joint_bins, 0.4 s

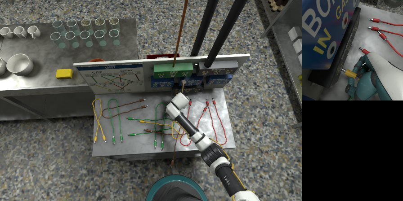R joints 26 30 66 7 -84 143, 499 -560 904, 62 -4 -79, -67 -55 -50, 3, tips 20 35 106, 18 60 106, 6 46 62, -10 44 56, -22 42 51. Torso joints 444. Base. Camera 354 -118 2003, 22 -28 -93, -80 -60 -1

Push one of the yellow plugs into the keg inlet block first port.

126 129 130 129 130 127 0 128 128 128 128 128 128 128 128 128 128 128 128 128 128 128 128 128 128 128
